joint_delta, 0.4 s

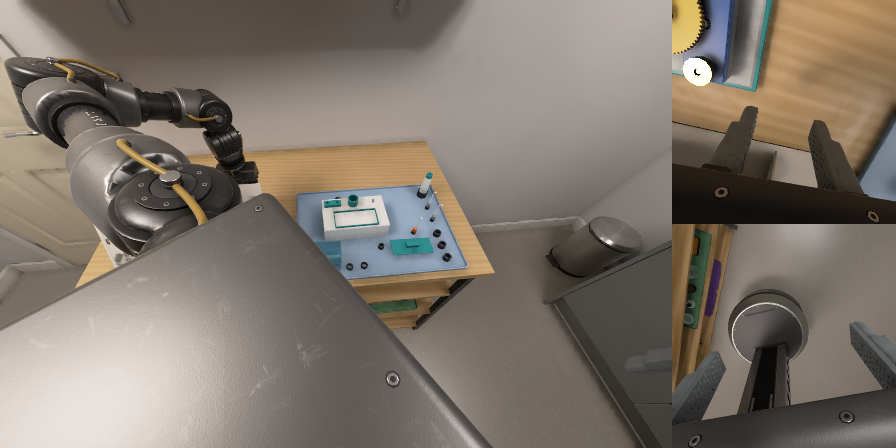R joints 125 33 -105 130 -74 25 -173, 408 -206 343, 0 0 -100, 0 -100 0, 110. L joints 80 105 -106 104 -64 -4 -34, 206 663 97, 0 0 -100, 85 -52 0, 46. Torso joints 847. Base. Head 52 54. Camera 96 58 683, 37 46 -81, 78 -62 0

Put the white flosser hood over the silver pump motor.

R501500501502500500502500 L490419491532516469606500 B500500500 E499500
